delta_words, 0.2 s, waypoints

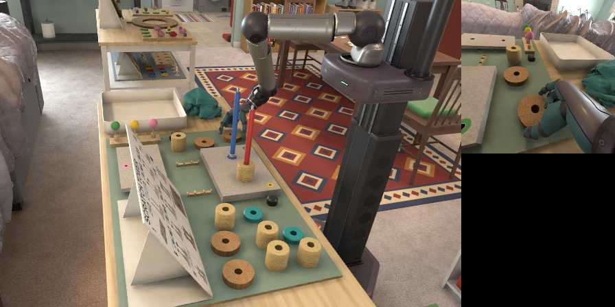R 62 740 1404, -10 88 -46, -98 0 22, 55, tips 15 0 125, 15 95 126, 6 44 74, -10 40 66, -21 39 59. Base. Camera 773, 4 51 86, 100 -8 0

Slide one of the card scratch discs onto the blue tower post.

R down 8 near 1 cw 1 close 4t500503500i500496500m500500500r500500500l500500499 B500500500
